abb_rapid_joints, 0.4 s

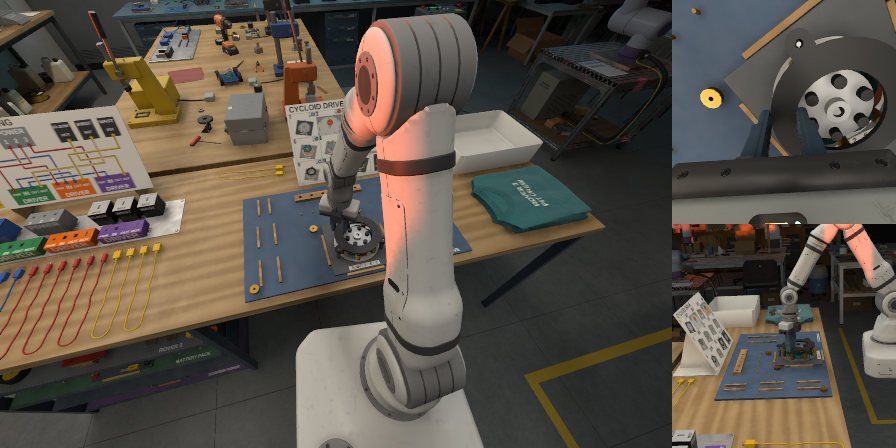R joints -11 25 125 -1 30 33, 473 77 77, 0 0 -100, -38 -93 0, 27. Torso joints 544. Base. Head -6 52. Camera -1 142 708, 61 -7 -79, -11 -99 0
MoveAbsJ [-10.7,24.7,125.1,-0.5,30.2,33.1], vmax, fine, tool0;
g_MoveTo 26.8;
Set_torso [543.6];
Set_base [0.0,0.0,0.0];
Set_head [-6.4,51.9];

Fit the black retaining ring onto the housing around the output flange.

MoveAbsJ [-10.7,25.2,125.3,-0.7,29.6,33.3], vmax, fine, tool0;
g_MoveTo 0.5;
Set_base [-0.1,0.0,0.0];
